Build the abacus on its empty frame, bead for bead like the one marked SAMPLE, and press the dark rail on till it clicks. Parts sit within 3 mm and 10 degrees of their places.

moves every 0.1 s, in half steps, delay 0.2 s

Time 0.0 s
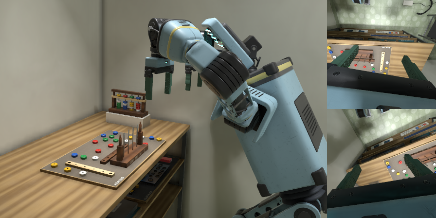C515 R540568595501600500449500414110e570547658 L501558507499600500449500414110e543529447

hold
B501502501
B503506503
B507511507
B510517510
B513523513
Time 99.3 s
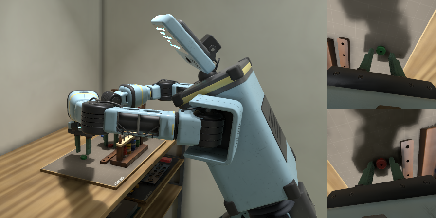C515 R450640587501600500594499465038e511579634 L426632552499600500406499534038e455571480

hold
hold
hold
R505486496
R512458492
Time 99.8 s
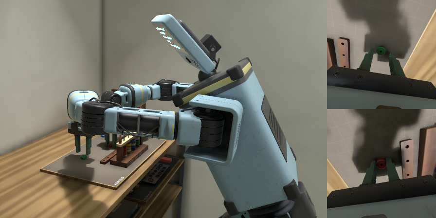C515 R450640587501600500594499465024e511579634 L426632552499600500406499534038e455571480

R523434483
R535424476e506458510
R544424468e507456508
R548424467e504458505
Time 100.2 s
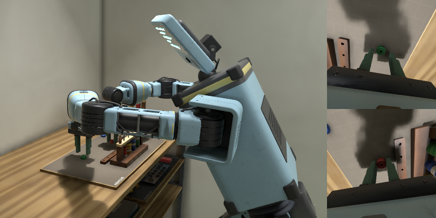C515 R455628583500600500594500465024e511573635 L426632552499600500406499534038e455571480

R549428466e503464503
R551430464e503466500
R551430461e503464497
R554438459e500462494
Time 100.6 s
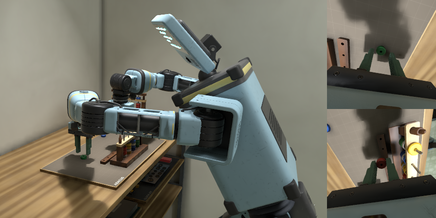C515 R464614577500600500594500465024e512565636 L426633552499600500406499534038e455571480

R551462464
R538492473
R523510483499500498500
hold
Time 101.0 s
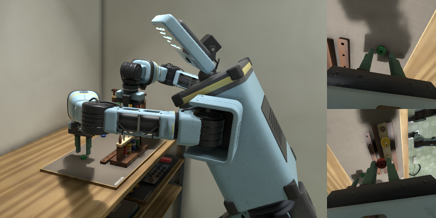C515 R475603568500600500594500465024e512560635 L426632552499600500406499534038e455571480

R502502499
hold
hold
R500506500 L502512499
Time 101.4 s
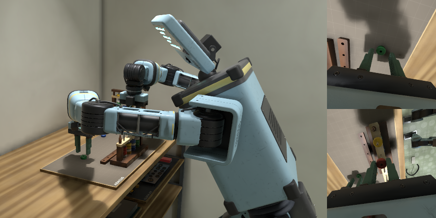C515 R476604568501600499594499465024e512560635 L426632552499600500406499534038e455571480

R500512500 L503524500
R498520501 L503528500
R498526501 L500522500
R500536500 L500512500
R502542499
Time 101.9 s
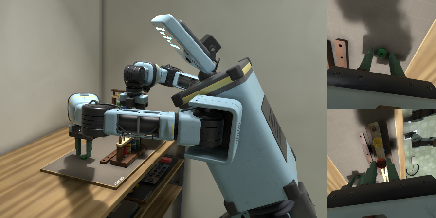C515 R476607568501600499594499465024e512563635 L426637552499600500406499534038e455574480

R500534500
R500522500
R500510500
hold
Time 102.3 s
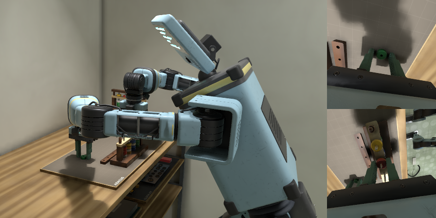C515 R476615568501600499594499465024e512567636 L426638552499600500406499534038e455574480

R500500500
hold
R500500500500500500514 L500500500500500500462
hold
hold
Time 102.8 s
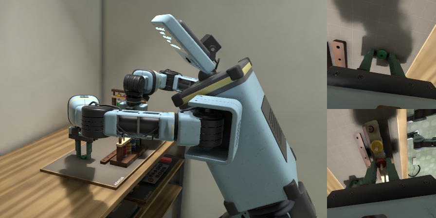C515 R477616568501600499594499465026e512567636 L426637552499600500406499534037e455574480

hold
R500494500 L500498500
R500462500 L508480501
R495432504e503458497 L518458503e501472492
